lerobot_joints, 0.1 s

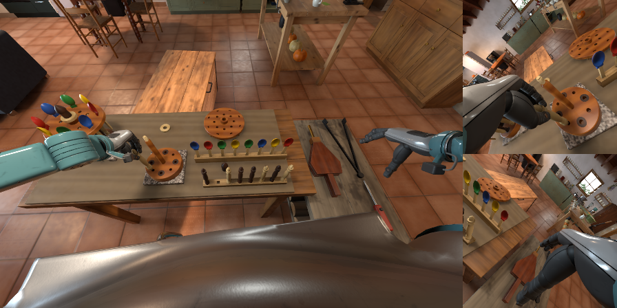R joints -37 45 50 130 62 -73 2, 295 -469 266, 0 0 -100, 100 0 0, 96, tips 15 -12 123, 21 106 124, 4 106 125. L joints 63 68 -86 124 30 -60 73, 436 279 206, 3 -1 -100, -100 -1 -3, 10, tips 16 -34 124, 21 -59 125, 4 -60 126. Torso joints 421. Base. Camera 103 -8 682, 52 -7 -85, -13 -99 0
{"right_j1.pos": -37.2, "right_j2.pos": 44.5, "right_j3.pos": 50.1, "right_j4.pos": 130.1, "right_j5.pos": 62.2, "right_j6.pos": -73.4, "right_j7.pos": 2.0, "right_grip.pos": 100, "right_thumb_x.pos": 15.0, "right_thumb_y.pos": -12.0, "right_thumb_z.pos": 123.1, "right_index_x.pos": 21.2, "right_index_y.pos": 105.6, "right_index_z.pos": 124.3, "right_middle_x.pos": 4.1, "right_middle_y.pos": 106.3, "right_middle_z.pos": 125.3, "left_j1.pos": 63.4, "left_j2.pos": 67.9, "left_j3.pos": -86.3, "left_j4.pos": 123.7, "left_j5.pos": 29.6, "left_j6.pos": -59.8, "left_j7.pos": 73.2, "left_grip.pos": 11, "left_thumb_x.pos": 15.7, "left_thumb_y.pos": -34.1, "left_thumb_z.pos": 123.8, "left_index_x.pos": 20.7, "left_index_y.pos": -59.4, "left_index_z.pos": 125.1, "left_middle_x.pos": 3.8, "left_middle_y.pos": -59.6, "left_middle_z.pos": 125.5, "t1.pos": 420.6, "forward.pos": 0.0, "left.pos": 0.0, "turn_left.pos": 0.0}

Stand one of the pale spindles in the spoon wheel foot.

{"right_j1.pos": -37.2, "right_j2.pos": 44.5, "right_j3.pos": 50.1, "right_j4.pos": 130.2, "right_j5.pos": 62.2, "right_j6.pos": -73.4, "right_j7.pos": 2.0, "right_grip.pos": 100, "right_thumb_x.pos": 15.0, "right_thumb_y.pos": -12.0, "right_thumb_z.pos": 123.1, "right_index_x.pos": 21.2, "right_index_y.pos": 105.6, "right_index_z.pos": 124.3, "right_middle_x.pos": 4.0, "right_middle_y.pos": 106.3, "right_middle_z.pos": 125.3, "left_j1.pos": 63.4, "left_j2.pos": 67.5, "left_j3.pos": -86.2, "left_j4.pos": 122.9, "left_j5.pos": 29.6, "left_j6.pos": -59.5, "left_j7.pos": 73.0, "left_grip.pos": 0, "left_thumb_x.pos": 15.7, "left_thumb_y.pos": -43.1, "left_thumb_z.pos": 121.8, "left_index_x.pos": 20.7, "left_index_y.pos": -53.4, "left_index_z.pos": 123.1, "left_middle_x.pos": 4.8, "left_middle_y.pos": -55.6, "left_middle_z.pos": 123.5, "t1.pos": 420.6, "forward.pos": 0.0, "left.pos": 0.0, "turn_left.pos": 0.0}
